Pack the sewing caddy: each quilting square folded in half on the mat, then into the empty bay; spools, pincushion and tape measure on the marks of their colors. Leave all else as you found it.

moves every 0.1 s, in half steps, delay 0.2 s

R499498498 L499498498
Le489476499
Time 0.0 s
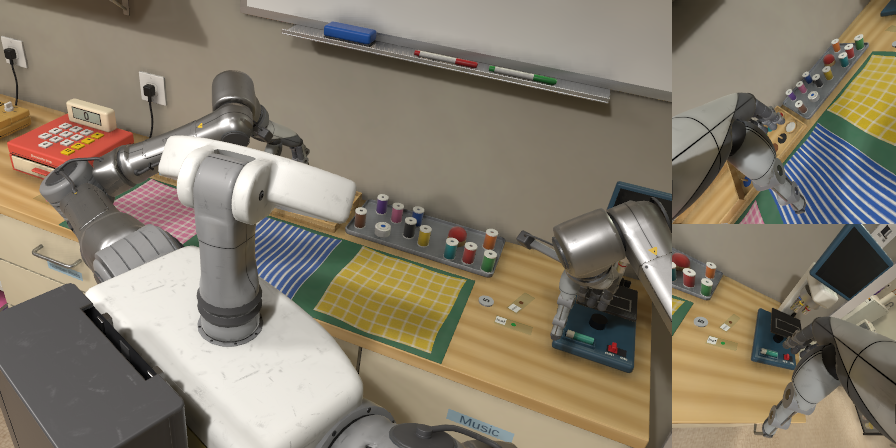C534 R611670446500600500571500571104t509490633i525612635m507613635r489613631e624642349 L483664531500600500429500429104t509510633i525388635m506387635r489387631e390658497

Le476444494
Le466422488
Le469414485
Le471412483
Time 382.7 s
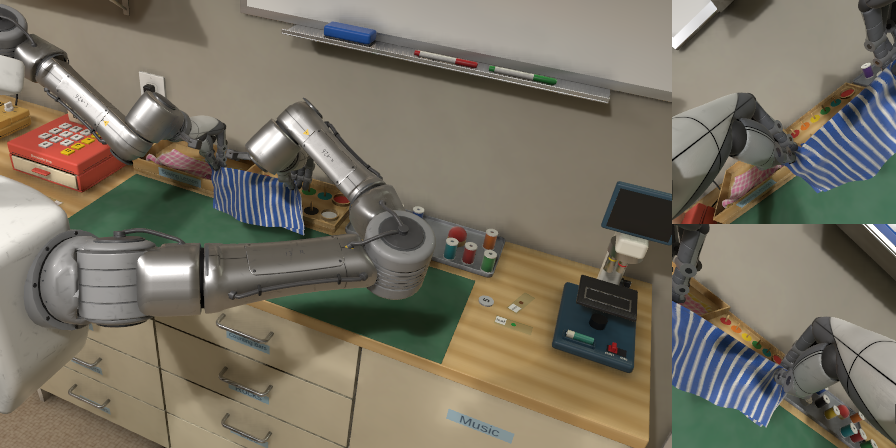C534 R485669540509596528529471591000t519549632i518563636m506556634r489554632e530635436 L442669559514596525453529417000t517456636i527446636m510445637r489449631e339604548

R439488543505500497500t503525486 L439488545504500499500t505460480
R441490544505500497500t503525486 L439492545504500499500t505460480e434504499
R445492543t503525486 L443494542503500497500t505460480e437504496
R452496537504500499500t503525487 L452494537t505460480
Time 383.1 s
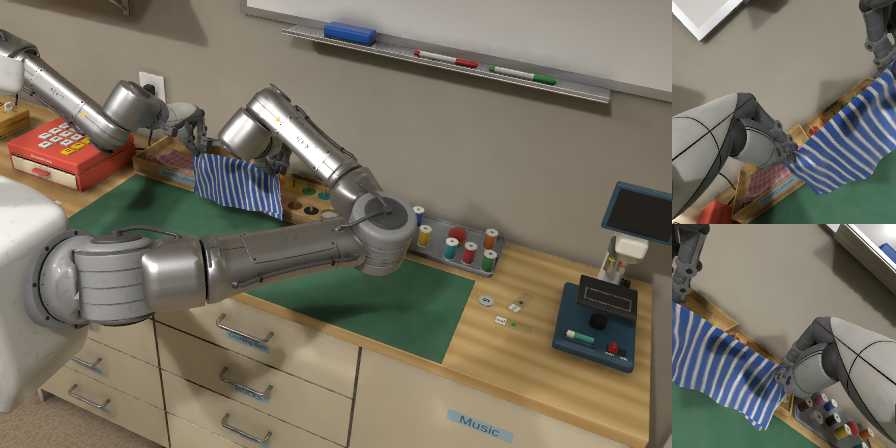C534 R473667550510595531528468590000t519549631i518563636m506556634r489554632e524637451 L429667569516595528453533418000t517457636i527446636m510445637r489449631e324604548

R463496526t503525487 L464496528502500499500t505460480
R477498516t503525487 L477498516t505460480
Rt503525486 L489498507t505460480
Rt503525486 Lt505460480
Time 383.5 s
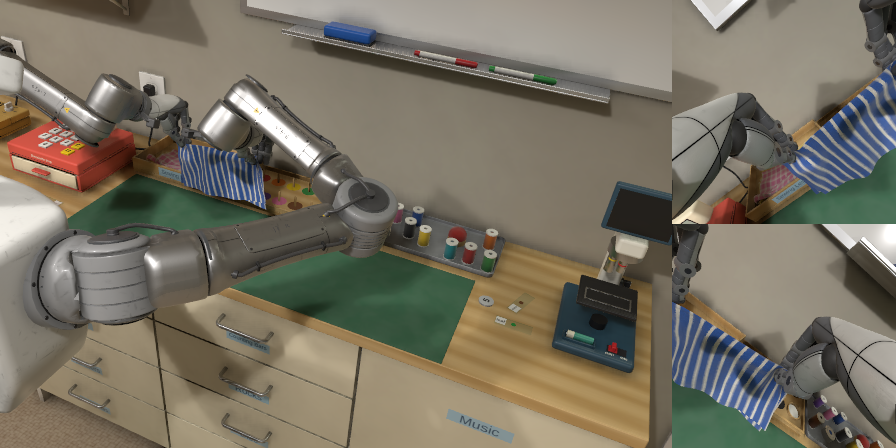C534 R465667556511594532528466590000t519549632i518563636m506556634r489554631e519638460 L421667575517594530453534418000t517457636i527446636m510445637r489449631e314605547

Rt503525486 Lt505460480
Rt503525487 Lt505460480
Rt503525487 Lt505460480
Rt503525487 Lt505460480
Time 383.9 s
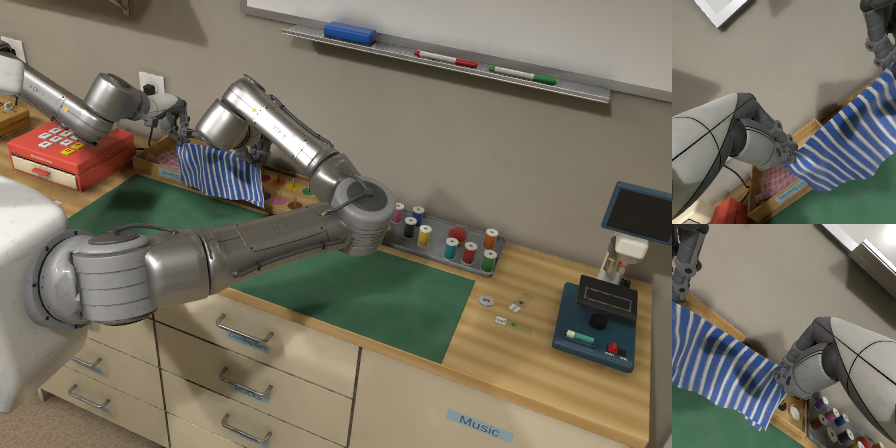C534 R465667556510594532528466590000t519549631i518563636m506556634r489554631e519638461 L421666575517594530453534418000t517457636i527446636m510445637r489449631e314605547

Rt503525486 Lt505460480
Rt503525486 Lt505460480
Rt503525486 Lt505460480
Rt503525487 Lt505460480
Rt503525487 Lt505460480
R498496499t503525487 Lt505460480
R493496504t503525486 L493496504t505460480
R485496514t503525486 L483494513t505460480
R474494525502500499500t503525486 L474492525t505460480
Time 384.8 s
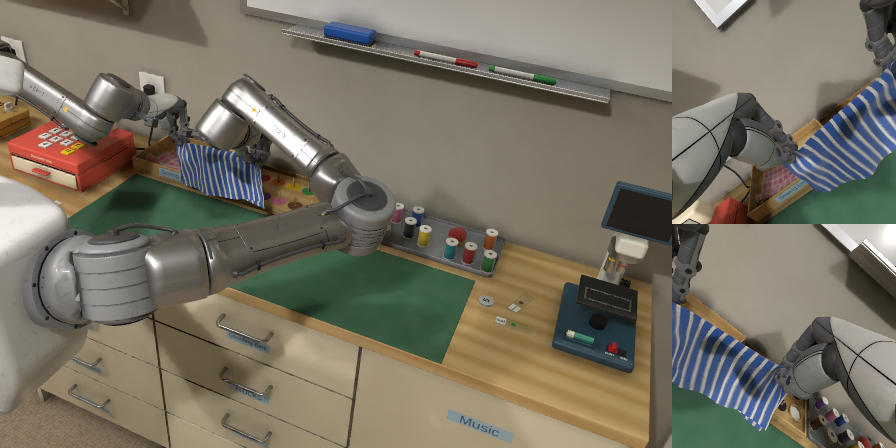C534 R464666557510594532528466590000t519549632i518563636m506556634r489554631e518638461 L421666576517594530453534418000t517457636i527446636m510445637r489449631e313605547

R464492536t503525487 L466490536501500498500t505460480e467498492
R460492545504500499500t503525487 L460486545503500497500t505460480
R457490550t503525487 L458486552t505460480
R458492554504500499500t503525486 L458488554504500499500t505460480
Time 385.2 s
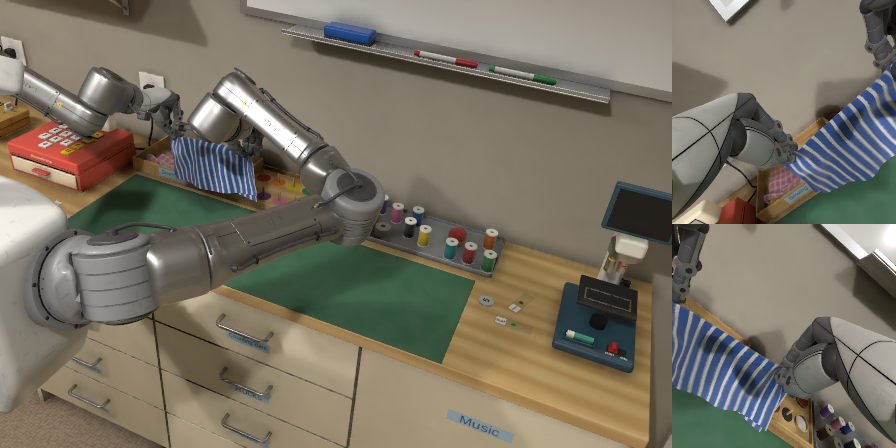C534 R458665565511594533528465589000t519549632i518563636m506556634r489554631e513637470 L414665584518593531454535419000t517457636i527446636m510445637r489449631e306605545

R461492556506500498500t503525486 L462490553t505460480
R463494555506500498500t503525486e454508545 L465492555505500497500t505460480
R465496555508500498500t503525487e451510544 L465494557505500497500t505460480
R466498559508500498500t503525487e451508542 L466496559505500497500t505460480
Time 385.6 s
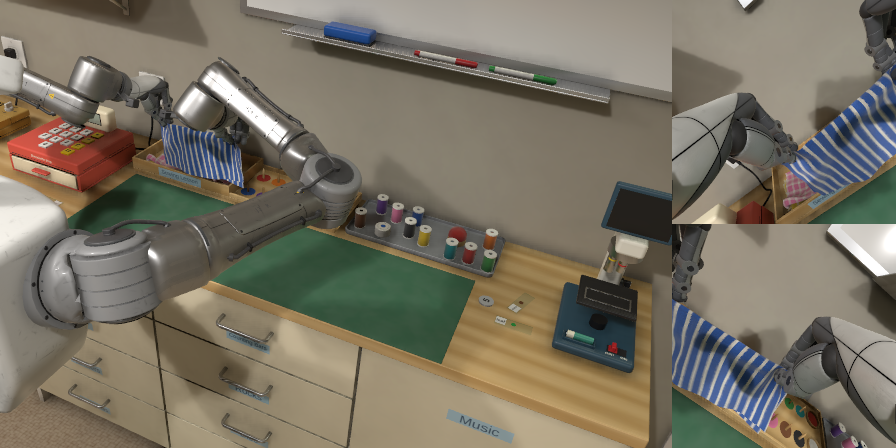C534 R448664579512593536528462588000t519549631i518563636m506556634r489554631e503637480 L405663598519592533454538420000t517457636i527446636m510445637r489449631e299606543

R470498559508500498500t503525487e454508537 L470498559505500497500t505460480
R475498562508500498500t503525486 L477498562507500496500t505460480
R479500561510500497500t503525486 L479498563507500496500t505460480
R486502564510500497500t503525486 L486498564507500496500t505460480
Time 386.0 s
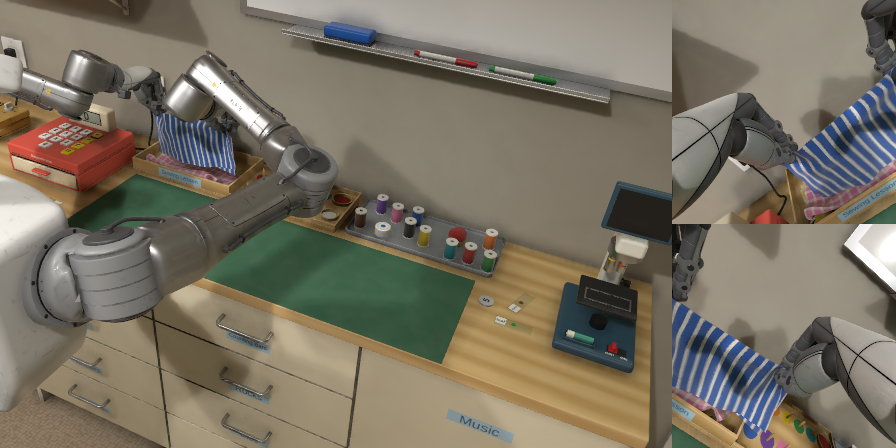C534 R443664591513591539528459587000t519549632i518563636m506556634r489554631e493638488 L400663610521591536455542421000t517457636i527446636m509445637r489449631e295609542

R492502564510500497500t503525487 L491498562509500496500t505460480e515522511
R500502564510498497500t503525487e462498522 L500502564509498496500t505460480
R508504564512498499500t503525487e466488519 L508504564509498496500t505460480
R518510561512500499500t503525486e466478519 L516508562509500496500t505460480
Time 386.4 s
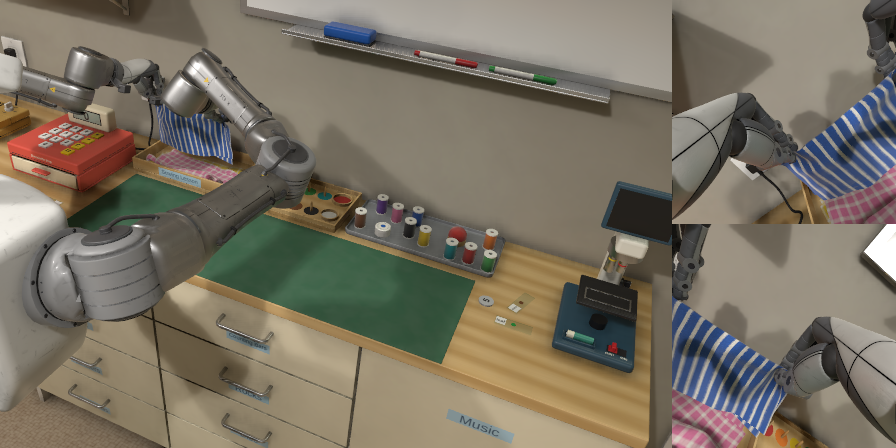C534 R440665605515589544526454585000t519549632i518563636m506556634r489554631e484638494 L398663624523588541456547423000t517457636i527446636m509445637r489449631e297613544

R521514559510500497500t503525486e461484518 L521514559509500494500t505460480
R522522552510500497500t503525486e461490518 L521524550507500494500t505460480
R519528543t503525487e465498517 L519528543507500496500t505460480
R515530527506500498500t503525487e472508513 L515530527t505460480
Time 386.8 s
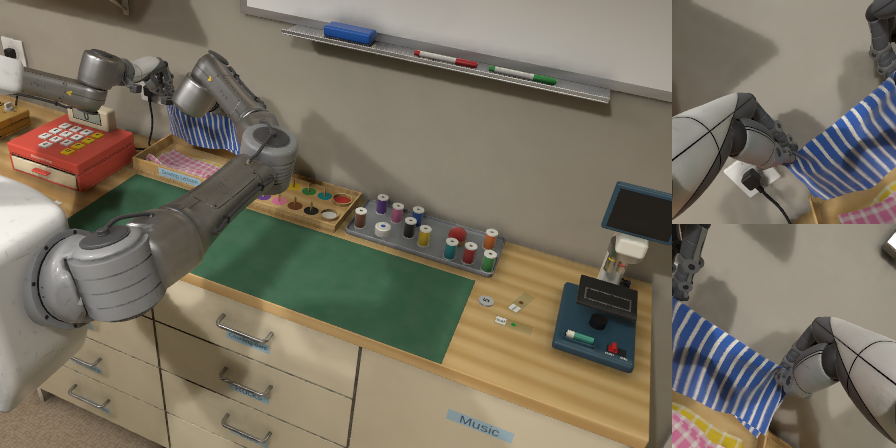C534 R444669619516585549526448582000t519549631i518563636m506556634r489554631e476633498 L401666638526585545458552426000t517457636i527446636m509445637r489449631e304621548

R510522516t503525487e478508510 L510524516t505460480
R507512504t503525486e485506506 L505514505t505460480
Rt503525486 Lt505460480
R501498496502500501500t503525486 L503498495502500499500t505460480
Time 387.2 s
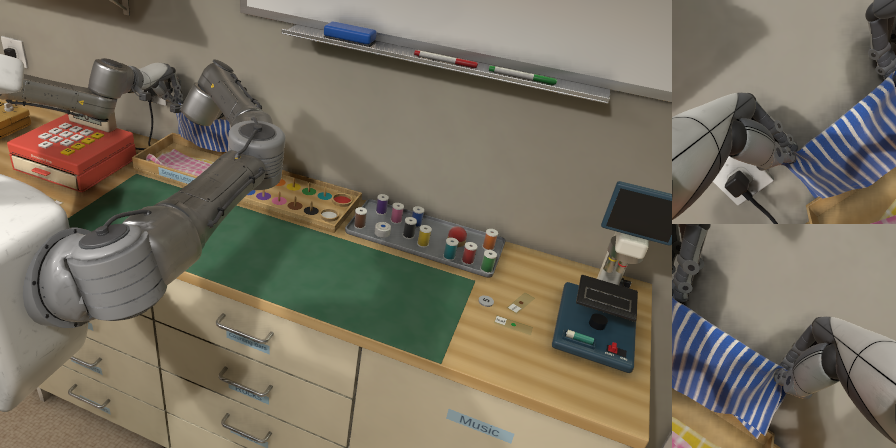C534 R446674624517584551525446580000t519549632i518563636m506556634r489554631e472634499 L403672643527584547458554427000t517457636i527446636m509445637r489449631e308628549

Rt503525486 Lt505460480
Rt503525487 Lt505460480
Rt503525487 Lt505460480
Rt503525487 Lt505460480
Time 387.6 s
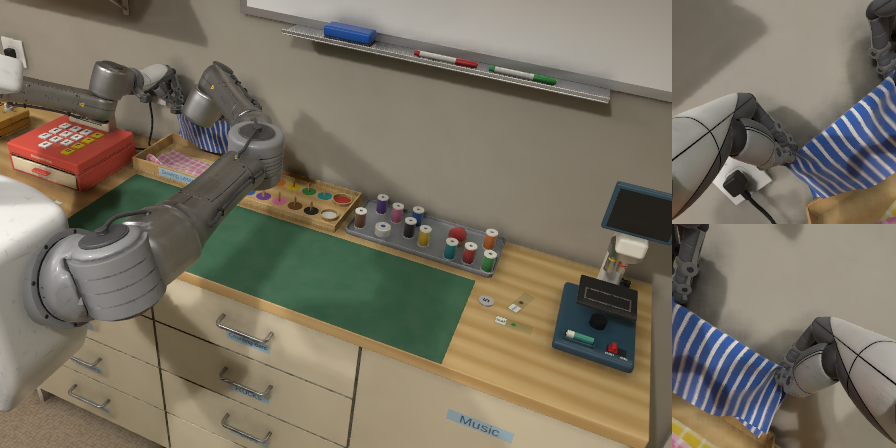C534 R446674624516584552525446580000t519549632i518563636m506556634r489554631e473634499 L404672643527584547458554427000t517457636i527446636m509445637r489449631e308629550

R501498496t503525486 L501496496t505460480
R503498495t503525486 L503494495t505460480
Rt503525486 L505494495t505460480
Rt503525487 Lt505460480
